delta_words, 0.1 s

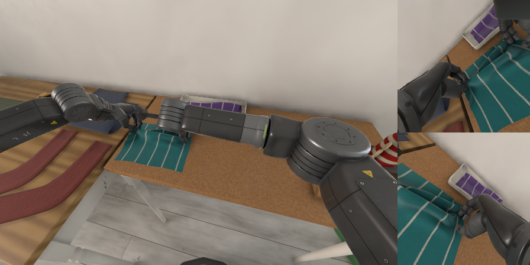R -61 438 390, 0 100 2, 22 -2 98, 18, tips 14 23 124, 24 60 125, 6 54 125, -10 40 66, -22 39 60. L -254 410 404, 0 100 2, -33 2 -94, 0, tips 18 -53 119, 23 -65 124, 6 -55 124, -10 -43 56, -22 -42 51. Base. Head 12 36. Camera 453, -3 73 68, 100 4 0

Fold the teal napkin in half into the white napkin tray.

R down 4 near 1 tipaway 0 close 2t500500500i500499500m500495500r500500500l500500500 L right 0t500488494i499510497m500509494r500500500l501501500 B500500500 E500500
